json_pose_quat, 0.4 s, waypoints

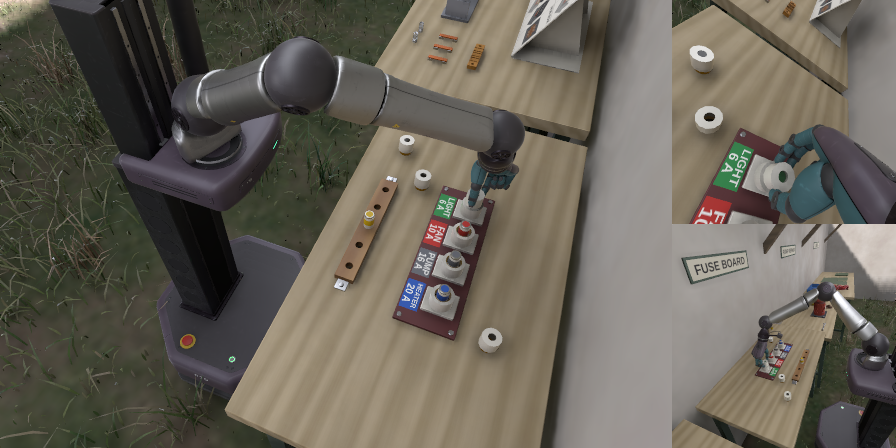R 605 123 68, -5 -21 -98, 19 96 -22, 29, tips 14 25 124, 25 69 125, 6 69 125, -10 41 58, -22 41 52. Base. Camera 583 -614 848, -22 57 -79, 93 37 0
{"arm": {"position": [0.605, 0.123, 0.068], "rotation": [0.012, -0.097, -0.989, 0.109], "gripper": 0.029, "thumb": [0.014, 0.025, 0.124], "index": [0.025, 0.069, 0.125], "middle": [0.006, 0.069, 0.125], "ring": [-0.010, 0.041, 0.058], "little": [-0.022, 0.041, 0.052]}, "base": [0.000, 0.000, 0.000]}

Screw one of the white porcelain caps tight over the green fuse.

{"arm": {"position": [0.604, 0.123, 0.069], "rotation": [0.066, -0.609, -0.786, 0.083], "gripper": 0.015, "thumb": [0.017, 0.044, 0.118], "index": [0.023, 0.059, 0.123], "middle": [0.006, 0.061, 0.122], "ring": [-0.010, 0.042, 0.056], "little": [-0.021, 0.041, 0.052]}}
